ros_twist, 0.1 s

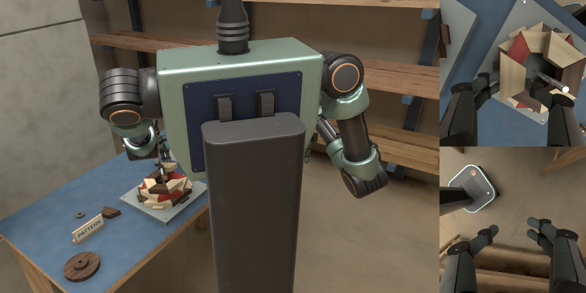R 361 -300 182, 0 0 -100, 86 -51 0, 48, tips 0 -33 146, 12 32 147, -12 32 147. L 594 209 108, -5 -17 -98, -96 28 0, 36, tips 0 26 145, 12 -27 146, -12 -27 146. Base. Camera -639 132 883, 86 -11 -50, -16 -99 -6

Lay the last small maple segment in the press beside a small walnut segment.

right_twist: {linear: {x: 0.000, y: 0.000, z: 0.000}, angular: {x: 0.00, y: 0.00, z: 0.00}}
right_gripper: {position: 0.048}
right_thumb: {thumb_x: 0.000, thumb_y: 0.000, thumb_z: 0.000}
right_index: {index_x: 0.000, index_y: 0.000, index_z: 0.000}
right_middle: {middle_x: 0.000, middle_y: 0.000, middle_z: 0.000}
left_twist: {linear: {x: -0.014, y: 0.009, z: -0.048}, angular: {x: -0.03, y: -0.02, z: 0.04}}
left_gripper: {position: 0.021}
left_thumb: {thumb_x: 0.000, thumb_y: 0.000, thumb_z: 0.000}
left_index: {index_x: 0.000, index_y: 0.000, index_z: 0.000}
left_middle: {middle_x: 0.000, middle_y: 0.000, middle_z: 0.000}
cmd_vel: {linear: {x: 0.000, y: 0.000}, angular: {z: 0.00}}
